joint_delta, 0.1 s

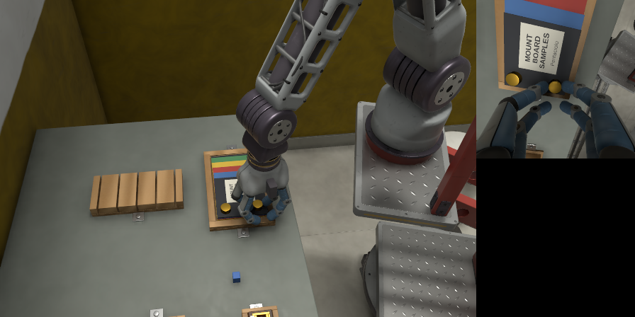R joints -43 20 131 1 29 -167, 576 276 903, 0 1 -100, -87 -49 0, 19, tips 19 -18 147, 18 17 147, -18 14 146, -18 -15 146. Torso joints 401. Base. Camera 518 815 1660, 13 -66 -74, -98 -19 0

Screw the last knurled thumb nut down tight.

R500500500500500501483t500514495i500485494m500487494r500513494 B500500500
